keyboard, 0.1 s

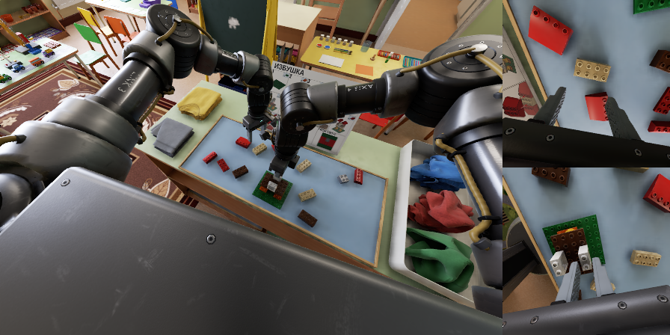R 101 537 289, 0 100 0, 51 0 86, 21. L 22 579 493, 0 100 0, -80 0 -60, 63. Base. Camera 667, 0 87 49, 100 0 0

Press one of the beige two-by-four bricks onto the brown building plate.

R> d11 r1 w7 e2
